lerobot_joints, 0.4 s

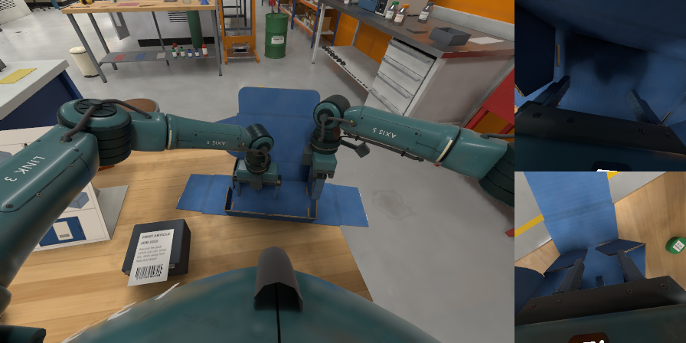R joints 77 29 -86 84 -93 92 -33, 475 -125 91, -16 0 -99, -99 4 16, 61. L joints 83 11 -110 73 -90 68 -120, 496 32 15, 0 0 -100, -5 -100 0, 104. Torso joints 422. Base. Head 4 47. Camera 104 6 530, 68 5 -73, 7 -100 0
{"right_j1.pos": 77.4, "right_j2.pos": 28.6, "right_j3.pos": -86.5, "right_j4.pos": 84.0, "right_j5.pos": -93.2, "right_j6.pos": 91.7, "right_j7.pos": -32.6, "right_grip.pos": 56, "left_j1.pos": 83.5, "left_j2.pos": 10.9, "left_j3.pos": -110.4, "left_j4.pos": 72.8, "left_j5.pos": -89.8, "left_j6.pos": 67.6, "left_j7.pos": -119.8, "left_grip.pos": 95, "t1.pos": 422.2, "forward.pos": 0.0, "left.pos": 0.0, "turn_left.pos": 0.0, "pan.pos": 4.0, "tilt.pos": 46.9}

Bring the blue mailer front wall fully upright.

{"right_j1.pos": 76.4, "right_j2.pos": 30.5, "right_j3.pos": -88.5, "right_j4.pos": 88.8, "right_j5.pos": -102.1, "right_j6.pos": 85.1, "right_j7.pos": -29.0, "right_grip.pos": 27, "left_j1.pos": 82.1, "left_j2.pos": 9.6, "left_j3.pos": -111.4, "left_j4.pos": 70.6, "left_j5.pos": -90.1, "left_j6.pos": 67.8, "left_j7.pos": -120.2, "left_grip.pos": 95, "t1.pos": 420.4, "forward.pos": 0.0, "left.pos": 0.0, "turn_left.pos": 0.0, "pan.pos": 4.0, "tilt.pos": 46.9}
